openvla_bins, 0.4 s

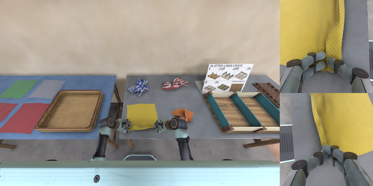R 130 262 730, -39 35 85, 10 -90 42, 0, tips 0 -3 145, 12 -1 146, -12 4 147. L -90 271 763, 49 35 80, 11 88 -46, 2, tips 0 10 142, 12 -10 144, -12 -9 144. Base. Head 0 52. Camera 787, 0 -61 -79

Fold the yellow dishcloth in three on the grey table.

128 128 128 128 128 128 0 128 128 128 128 128 128 128 128 128 128 127 128 129 128 127 43 128 128 128 128 128 128 128 128 128 128 128 128 128 128
